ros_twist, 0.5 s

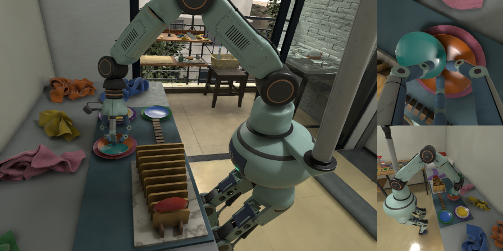R 495 -73 43, 4 34 -94, -10 -94 -34, 24, tips 0 -20 147, 18 10 147, -18 10 147. Base. Camera 440 627 548, -24 -81 -53, -97 23 9

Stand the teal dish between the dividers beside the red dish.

twist: {linear: {x: 0.000, y: -0.002, z: 0.029}, angular: {x: 0.00, y: 0.00, z: 0.00}}
gripper: {position: 0.025}
thumb: {thumb_x: 0.000, thumb_y: 0.000, thumb_z: 0.000}
index: {index_x: 0.000, index_y: 0.000, index_z: 0.000}
middle: {middle_x: 0.000, middle_y: 0.000, middle_z: 0.000}
cmd_vel: {linear: {x: 0.000, y: 0.000}, angular: {z: 0.000}}
